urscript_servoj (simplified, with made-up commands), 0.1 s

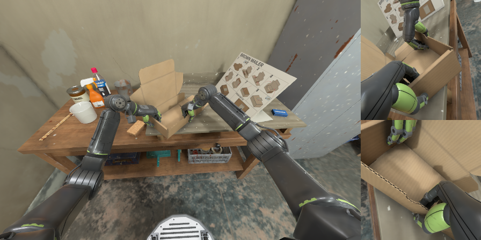R joints 63 17 -51 69 58 -74 -10, 603 -71 96, -7 -8 -99, 68 72 -10, 0, tips 15 37 123, 20 49 123, 5 49 123, -12 48 120, -27 50 110. L joints 41 17 -16 90 55 -87 -31, 553 115 123, 7 -12 -99, -54 83 -14, 14, tips 16 -37 122, 21 -67 125, 4 -65 124, -13 -61 121, -27 -64 109. Torso joints 379. Base. Head -2 44. Camera 100 -5 581, 72 -3 -69, -4 -100 0
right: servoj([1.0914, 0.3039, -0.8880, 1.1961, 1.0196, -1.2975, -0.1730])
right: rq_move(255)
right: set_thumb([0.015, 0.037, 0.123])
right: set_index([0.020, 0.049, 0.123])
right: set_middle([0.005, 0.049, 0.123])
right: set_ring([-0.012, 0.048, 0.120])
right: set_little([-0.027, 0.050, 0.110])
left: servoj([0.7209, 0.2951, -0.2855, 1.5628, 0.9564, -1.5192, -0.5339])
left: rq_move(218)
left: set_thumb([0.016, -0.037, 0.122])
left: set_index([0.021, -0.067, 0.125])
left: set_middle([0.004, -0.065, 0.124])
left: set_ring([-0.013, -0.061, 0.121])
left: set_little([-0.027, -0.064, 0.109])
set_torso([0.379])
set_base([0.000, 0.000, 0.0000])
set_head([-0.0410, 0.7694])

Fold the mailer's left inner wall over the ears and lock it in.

right: servoj([1.0680, 0.3013, -0.8979, 1.1731, 1.0120, -1.2776, -0.1827])
right: set_thumb([0.019, 0.067, 0.109])
right: set_index([0.020, 0.035, 0.116])
right: set_middle([0.005, 0.044, 0.120])
right: set_ring([-0.012, 0.046, 0.119])
left: servoj([0.7248, 0.2990, -0.2817, 1.5592, 0.9568, -1.5235, -0.5346])
left: rq_move(255)
left: set_thumb([0.018, -0.055, 0.115])
left: set_index([0.020, -0.047, 0.118])
left: set_middle([0.004, -0.057, 0.121])
left: set_ring([-0.013, -0.059, 0.120])
left: set_little([-0.027, -0.062, 0.109])
set_base([0.000, 0.000, -0.0005])
